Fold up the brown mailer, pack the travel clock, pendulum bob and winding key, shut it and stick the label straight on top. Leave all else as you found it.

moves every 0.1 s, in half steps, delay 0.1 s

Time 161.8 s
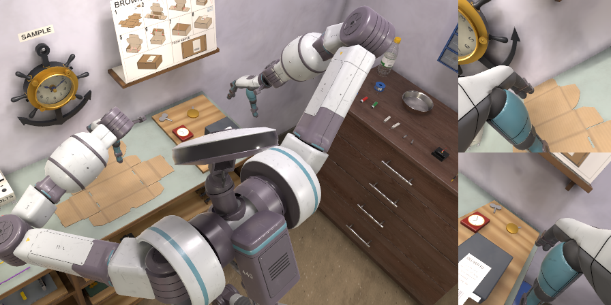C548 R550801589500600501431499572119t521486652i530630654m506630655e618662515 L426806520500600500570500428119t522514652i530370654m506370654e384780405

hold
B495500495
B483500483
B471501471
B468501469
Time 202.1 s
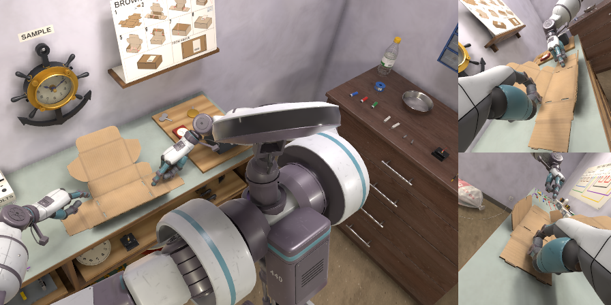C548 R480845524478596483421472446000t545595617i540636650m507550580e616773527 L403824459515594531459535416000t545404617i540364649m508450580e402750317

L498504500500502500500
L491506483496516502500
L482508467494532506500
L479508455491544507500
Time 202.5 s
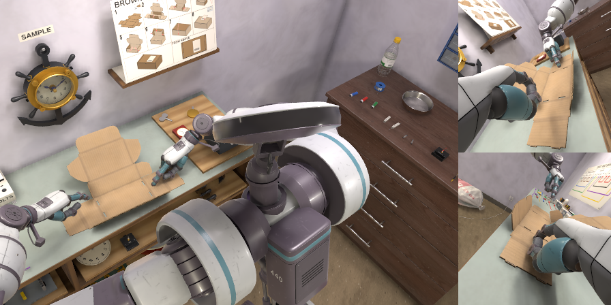C548 R480845524478596483421472446000t545595617i540636650m507550580e616773527 L402824456516594529452533418000t545404617i540364649m508450580e402751317

L483514447488548507500
Ri498475506 L500526440485546509500e493496516
L522542441485540511500e495492508
L539554458487528513500
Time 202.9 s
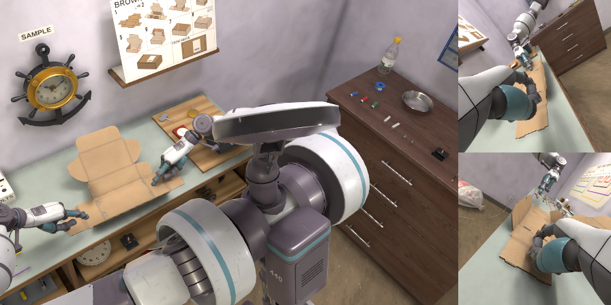C548 R480845524478596483421472445000t545595617i540636650m507550580e616773527 L401828443517597516426524436000t545404617i540364649m508450580e401751320

L547556485489518509500
Ri498476506 L543550517492510505500
L525534542496504500500
L501514548502500494500
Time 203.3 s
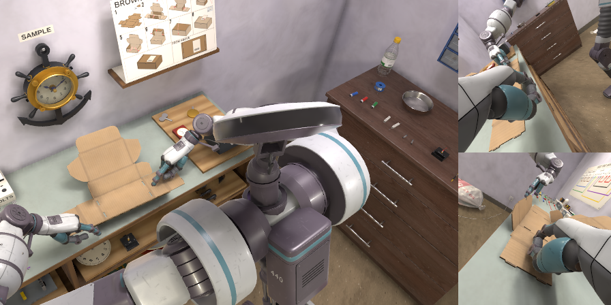C548 R480845524478596483421472445000t545595617i540636650m507550580e616772527 L410839441513599509418515445000t545404617i540364649m508450580e402753322

L483498545507500490500
L481494547509500487500
L489498551511500485500
L502500558511500485500i499500500e501530544
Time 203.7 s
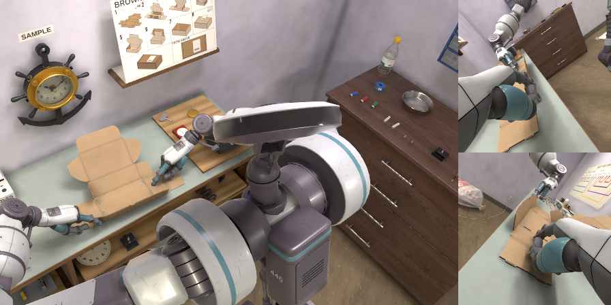C548 R480845524478596483421472445000t545595617i540636650m507550580e616772527 L408838451521597514420525446000t545404617i541364650m508450580e402760331

L514502561509500487500
L531508554505498492500
L546514539
L551520517i499496499
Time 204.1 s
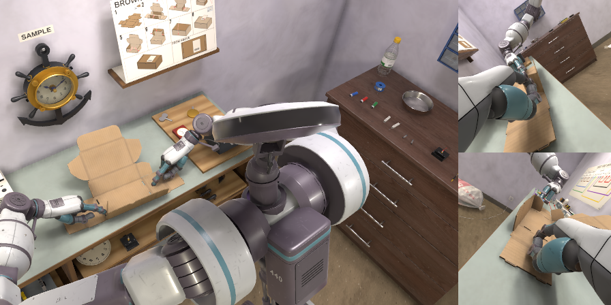C548 R480845524478596483421472445000t545595617i540636650m507550580e616773527 L412839462528594519422534447000t545404617i540367650m508450580e403766339

L544516501
L522500501i500497499
L501478510
L483456521e487480511
